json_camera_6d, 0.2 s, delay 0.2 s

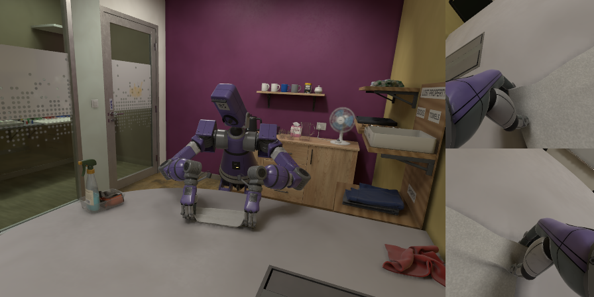R -140 311 1264, 7 93 37, -23 38 -90, 20, tips 15 29 125, 21 64 126, 4 64 125, -13 64 122. L 116 330 1226, -3 92 40, 20 -38 90, 20, tips 15 -29 125, 21 -64 125, 4 -64 125, -12 -65 121. Base. Camera 617, 4 -97 -22
{"right": {"position": [-0.140, 0.311, 1.264], "rotation": [0.970, 0.023, -0.243, -0.233, 0.379, -0.896], "gripper": 0.020, "thumb": [0.015, 0.029, 0.125], "index": [0.021, 0.064, 0.126], "middle": [0.004, 0.064, 0.125], "ring": [-0.013, 0.064, 0.122]}, "left": {"position": [0.116, 0.330, 1.226], "rotation": [-0.979, -0.109, 0.175, 0.204, -0.383, 0.901], "gripper": 0.020, "thumb": [0.015, -0.029, 0.125], "index": [0.021, -0.064, 0.125], "middle": [0.004, -0.064, 0.125], "ring": [-0.012, -0.065, 0.121]}, "base": [0.000, 0.000, 0.000]}

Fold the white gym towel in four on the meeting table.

{"right": {"position": [-0.141, 0.313, 1.260], "rotation": [0.969, 0.048, -0.240, -0.244, 0.294, -0.924], "gripper": 0.034, "thumb": [0.015, 0.021, 0.124], "index": [0.021, 0.070, 0.126], "middle": [0.004, 0.069, 0.125], "ring": [-0.013, 0.070, 0.122]}, "left": {"position": [0.115, 0.333, 1.221], "rotation": [-0.980, -0.095, 0.174, 0.194, -0.296, 0.935], "gripper": 0.030, "thumb": [0.015, -0.025, 0.125], "index": [0.021, -0.068, 0.125], "middle": [0.004, -0.069, 0.125], "ring": [-0.012, -0.069, 0.121]}, "base": [0.000, 0.000, 0.000]}
